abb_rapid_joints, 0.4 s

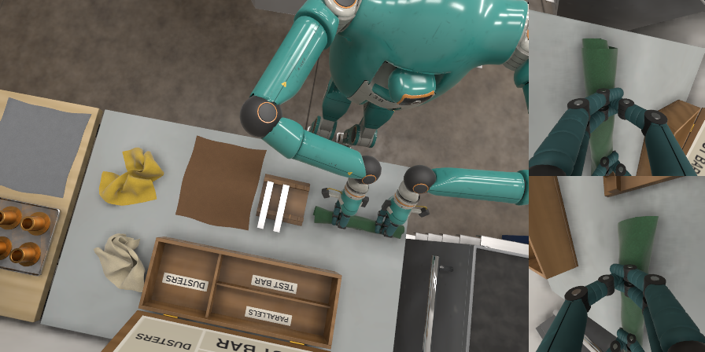R joints 96 45 -93 111 49 -71 -81, 521 -71 888, 55 0 -83, -83 1 -55, 0, tips 0 0 142, 12 -1 144, -12 -1 144. L joints 93 44 -89 111 -133 75 97, 520 64 888, 56 0 -83, 83 -1 56, 0, tips 0 -2 142, 12 1 144, -12 0 144. Torso joints 469. Base. Camera 577 -295 1804, -16 -3 -99, -20 98 0
T_ROB_R: MoveAbsJ [96.3,45.3,-93.1,111.1,49.3,-71.4,-80.8], vmax, fine, tool0;
T_ROB_R: g_MoveTo 0.0;
T_ROB_R: Set_thumb [0.0,0.4,142.2];
T_ROB_R: Set_index [11.5,-1.2,144.3];
T_ROB_R: Set_middle [-11.5,-1.0,144.3];
T_ROB_L: MoveAbsJ [92.7,44.1,-88.5,110.9,-132.8,75.0,96.8], vmax, fine, tool0;
T_ROB_L: g_MoveTo 0.0;
T_ROB_L: Set_thumb [0.0,-2.0,142.2];
T_ROB_L: Set_index [11.5,0.8,144.2];
T_ROB_L: Set_middle [-11.5,0.1,143.8];
Set_torso [469.4];
Set_base [0.0,0.0,0.0];

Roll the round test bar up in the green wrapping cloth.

T_ROB_R: MoveAbsJ [93.0,43.7,-96.9,116.5,28.0,-78.2,-69.2], vmax, fine, tool0;
T_ROB_R: Set_thumb [0.0,19.7,129.8];
T_ROB_R: Set_index [11.5,-16.0,135.8];
T_ROB_R: Set_middle [-11.5,-15.5,136.0];
T_ROB_L: MoveAbsJ [89.4,42.6,-92.5,116.0,-153.1,81.0,106.8], vmax, fine, tool0;
T_ROB_L: Set_thumb [0.0,-20.9,129.9];
T_ROB_L: Set_index [11.5,14.6,136.4];
T_ROB_L: Set_middle [-11.5,13.2,136.6];
